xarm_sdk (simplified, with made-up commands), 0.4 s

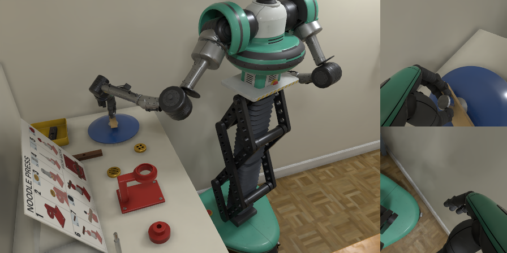R 134 -199 820, -42 -1 -91, 91 3 -42, 96, tips 15 -12 123, 21 106 124, 4 106 125, -13 107 122, -28 104 102. L 341 519 966, 0 -1 -100, -87 49 0, 19, tips 14 -30 124, 24 -63 125, 6 -64 125, -11 -43 56, -22 -42 51. Base. Camera -757 959 1711, 63 -51 -58, -62 -79 1
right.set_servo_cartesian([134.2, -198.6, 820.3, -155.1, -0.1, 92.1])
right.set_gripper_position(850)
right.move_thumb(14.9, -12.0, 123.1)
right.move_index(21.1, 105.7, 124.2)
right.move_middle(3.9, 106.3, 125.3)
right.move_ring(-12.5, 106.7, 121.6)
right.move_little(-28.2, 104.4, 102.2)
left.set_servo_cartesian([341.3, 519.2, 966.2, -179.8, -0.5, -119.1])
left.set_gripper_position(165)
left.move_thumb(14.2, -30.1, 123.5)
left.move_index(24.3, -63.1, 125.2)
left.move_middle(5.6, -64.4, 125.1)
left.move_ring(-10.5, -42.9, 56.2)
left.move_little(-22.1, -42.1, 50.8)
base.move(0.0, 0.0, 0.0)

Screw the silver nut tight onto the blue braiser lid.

right.set_servo_cartesian([134.3, -198.4, 820.3, -155.0, -0.1, 92.1])
left.set_servo_cartesian([340.2, 520.3, 964.9, -179.8, -0.3, -169.3])
left.set_gripper_position(33)
left.move_thumb(16.8, -54.2, 114.6)
left.move_index(21.5, -48.1, 119.7)
left.move_middle(5.5, -50.7, 119.7)
left.move_ring(-10.7, -43.1, 56.1)
left.move_little(-21.7, -42.1, 50.7)
